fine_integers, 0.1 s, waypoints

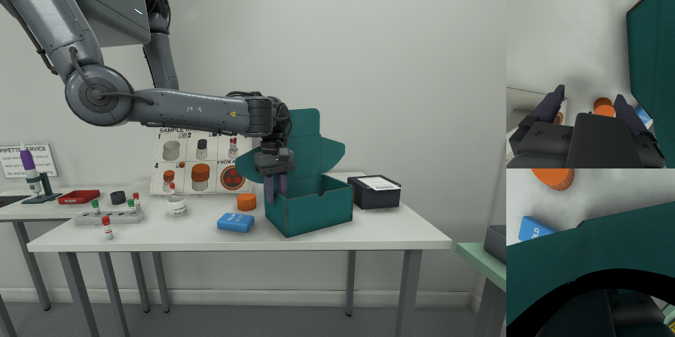R 437 -33 92, 0 0 -100, 91 41 0, 25. L 432 167 114, 0 0 -100, 0 -100 0, 94. Base. Camera 437 -632 330, -9 96 -25, 100 8 -6
43679,-3309,9195,17005,26408,1,2463,43213,16696,11427,-31414,0,4,9400,0,0,0

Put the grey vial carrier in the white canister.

43690,-3311,9175,16948,26459,35,789,43218,16685,11432,-31416,0,2,9400,0,0,0
